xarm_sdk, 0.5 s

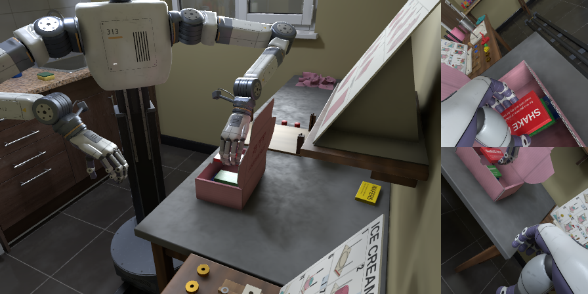R 431 -144 130, 6 -4 -100, 48 88 0, 68, tips 15 5 125, 21 88 125, 4 88 125, -13 89 122, -28 90 109. L 419 230 97, -1 0 -100, -69 72 0, 51, tips 15 -13 124, 21 -79 125, 4 -79 125, -12 -79 121, -28 -90 109. Base. Camera 1233 -109 602, -83 31 -47, 36 93 -2
right.set_servo_cartesian([431.2, -144.0, 130.1, -179.9, 4.1, 151.6])
right.set_gripper_position(603)
right.move_thumb(14.8, 5.2, 124.5)
right.move_index(20.8, 88.1, 125.3)
right.move_middle(3.6, 88.5, 125.0)
right.move_ring(-12.5, 88.9, 121.5)
right.move_little(-28.1, 90.2, 108.6)
left.set_servo_cartesian([419.0, 230.4, 97.3, 180.0, -0.4, -136.2])
left.set_gripper_position(452)
left.move_thumb(15.2, -13.1, 124.4)
left.move_index(21.3, -79.1, 125.3)
left.move_middle(4.2, -79.2, 125.5)
left.move_ring(-12.1, -78.7, 121.4)
left.move_little(-27.9, -90.1, 109.0)
base.move(0.0, 0.0, 0.0)

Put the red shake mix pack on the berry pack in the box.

right.set_servo_cartesian([430.8, -143.8, 130.5, -179.9, 4.1, 151.6])
right.set_gripper_position(605)
right.move_index(20.7, 88.3, 125.3)
right.move_middle(3.7, 88.7, 125.0)
right.move_ring(-12.5, 89.3, 121.5)
right.move_little(-28.0, 89.8, 108.6)
left.set_servo_cartesian([429.7, 226.2, 40.0, 180.2, -0.2, -135.9])
left.set_gripper_position(323)
left.move_thumb(15.4, -25.7, 122.4)
left.move_index(21.1, -72.1, 124.5)
left.move_middle(4.5, -75.2, 124.3)
left.move_ring(-11.9, -75.9, 120.9)
left.move_little(-27.8, -90.2, 109.0)
